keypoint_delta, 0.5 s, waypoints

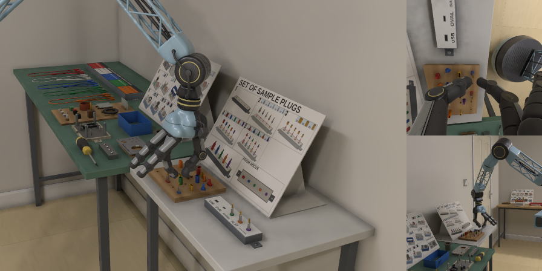R -42 590 1283, -10 99 -6, -89 -11 -45, 9, tips 0 -17 176, 30 124 157, 0 15 178, -30 124 157. Camera 676, 1 36 93, 100 -3 0

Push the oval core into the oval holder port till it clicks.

R498539502501500502493498498t500500500i500501500m500500500r500501500
